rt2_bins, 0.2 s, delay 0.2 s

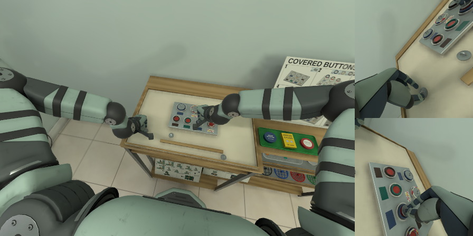R 494 -32 55, 0 0 -100, 91 41 0, 0, tips 13 33 104, 14 44 105, 6 37 53, -9 36 47. L 411 220 36, 0 -2 -100, -100 -8 0, 7, tips 13 -25 104, 13 -53 105, 6 -36 62, -8 -34 55. Base. Head 10 57. Camera 123 13 624, 53 9 -84, 17 -98 0

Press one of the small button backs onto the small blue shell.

0 128 128 123 128 128 128 255 128 128 128 128 128 128 128 128 128 128 128 128 127 128 128 128 128 128 234 128 128 128 128 128 128 128 128 128 128 128 128 128 128 128 128 128
